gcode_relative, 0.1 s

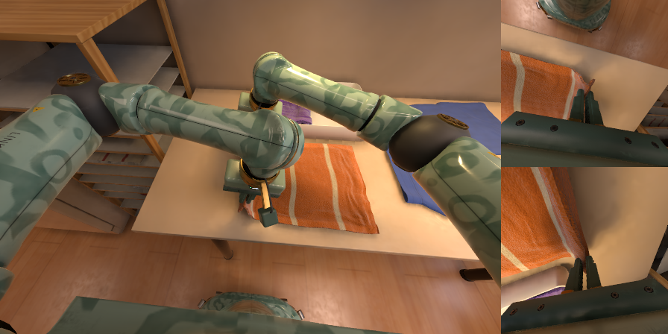R 629 40 77, 27 21 -94, -1 98 22, 8. L 391 35 75, 3 19 -98, -3 98 19, 5. Base. Head 5 55. Camera 212 8 462, 57 5 -82, 9 -100 0

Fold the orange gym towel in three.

T1 G91 G1 X0.0 Y0.0 Z0.0 A0.0 B0.0 C0.0 S5.2
T2 G91 G1 X0.0 Y0.0 Z0.0 A0.0 B0.0 C0.0 S0.0
M100 (base) -0.9 -16.3 0.0
